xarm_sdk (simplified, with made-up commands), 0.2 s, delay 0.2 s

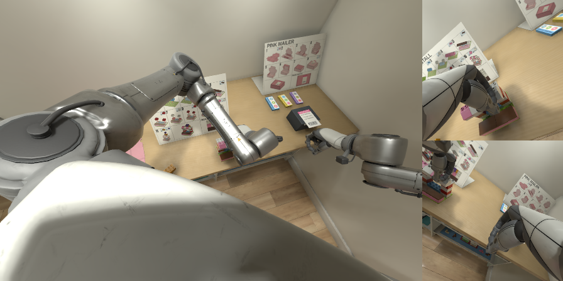R 531 -253 163, 0 0 -100, 78 63 0, 0, tips 19 46 122, 19 59 123, 7 47 73, -11 45 66. L 477 27 106, 2 1 -100, -71 -70 -2, 0, tips 18 -44 122, 20 -55 121, 7 -47 74, -11 -44 66. Base. Head 24 61. Camera 111 24 722, 44 20 -88, 41 -91 0
right.set_servo_cartesian([530.7, -253.2, 162.5, -180.0, -0.3, 128.7])
right.set_gripper_position(0)
right.move_thumb(18.9, 45.9, 121.9)
right.move_index(19.3, 58.9, 122.8)
right.move_middle(7.3, 47.4, 73.3)
right.move_ring(-10.6, 44.6, 65.8)
left.set_servo_cartesian([476.6, 27.4, 105.9, -178.7, -0.5, -45.5])
left.set_gripper_position(0)
left.move_thumb(18.5, -43.5, 122.3)
left.move_index(20.1, -55.2, 120.8)
left.move_middle(7.2, -46.9, 73.9)
left.move_ring(-10.8, -44.3, 65.8)
base.move(0.0, 0.0, 0.0)
head.move(23.9, 61.1)

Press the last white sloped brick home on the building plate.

right.set_servo_cartesian([532.7, -253.1, 162.0, -179.9, -0.3, 128.7])
right.move_thumb(18.9, 46.9, 121.9)
right.move_index(19.6, 57.0, 121.8)
right.move_middle(7.3, 47.4, 73.2)
right.move_ring(-10.6, 44.6, 66.4)
left.set_servo_cartesian([476.1, 26.7, 111.0, -179.9, 0.0, -45.4])
left.move_thumb(19.5, -46.9, 121.3)
left.move_index(20.0, -56.8, 122.8)
left.move_middle(7.1, -46.8, 73.7)
left.move_ring(-10.8, -44.0, 66.0)
base.move(-0.1, 0.2, 0.0)
